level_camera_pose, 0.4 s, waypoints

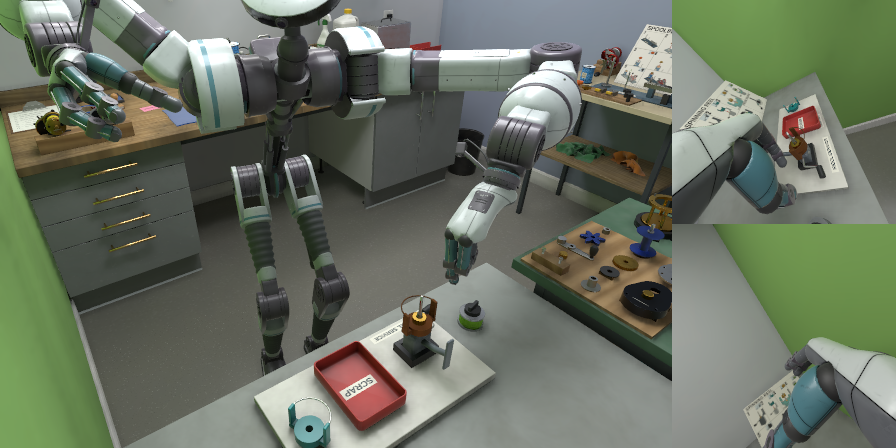R -263 218 623, 89 38 -26, -20 -19 -96, 119, tips 21 -14 152, 30 130 154, 6 130 155. L 234 559 706, 1 100 0, 60 0 80, 17, tips 22 -31 153, 23 -83 154, 9 -54 92. Base. Camera 735, 0 54 84, 100 0 0
R434555406589538474480481404119t500500500i500500500m500500500 L558640426501600500560500580017t500500500i500500500m500500500 B500500500

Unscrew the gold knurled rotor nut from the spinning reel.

R434554406589538474480481404119 L552638422501600501596499529013t500496500i500503500m500500499
